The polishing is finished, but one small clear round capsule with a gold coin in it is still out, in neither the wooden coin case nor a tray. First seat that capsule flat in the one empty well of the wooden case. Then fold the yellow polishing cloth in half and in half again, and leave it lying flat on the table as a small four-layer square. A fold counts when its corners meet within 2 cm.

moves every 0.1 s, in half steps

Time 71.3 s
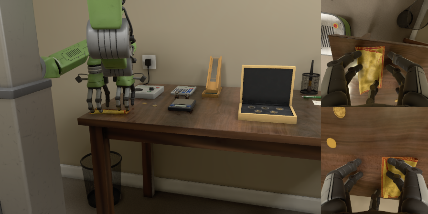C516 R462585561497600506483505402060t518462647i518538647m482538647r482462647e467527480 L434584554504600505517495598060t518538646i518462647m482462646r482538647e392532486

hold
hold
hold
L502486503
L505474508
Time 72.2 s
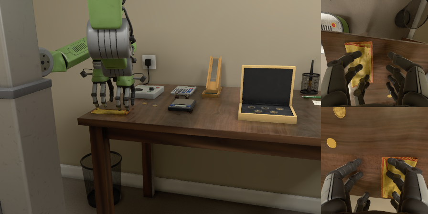C516 R462585561497600506483505402060t518462647i518538647m482538647r482462647e467527480 L438580561504600504517495598060t518538646i518462647m482462646r482538647e396528493

L503514527
L497516518
L494516513
L493512511
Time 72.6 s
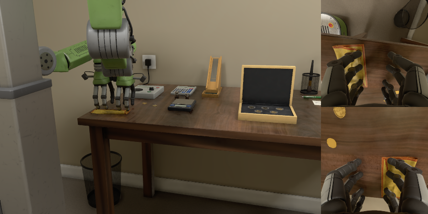C516 R462585561497600506483505402060t518462647i518538647m482538647r482462647e467527480 L438584566504600504517495598060t518538646i518462647m482462646r482538647e397527497

L496506505
L498500501
R501490497 L499490498
R500478496 L500478496
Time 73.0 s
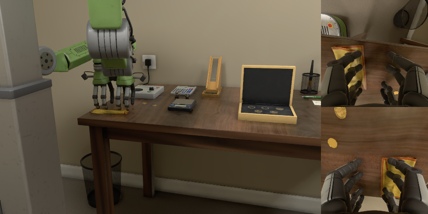C516 R462583561497600506483505402060t518462647i518538647m482538647r482462647e467527480 L437583567504600504517495598060t518538646i518462647m482462646r482538647e397527497

R497466483 L498466482
R494458468 L495458465
R490454450 L491454449
R490458443 L490458443
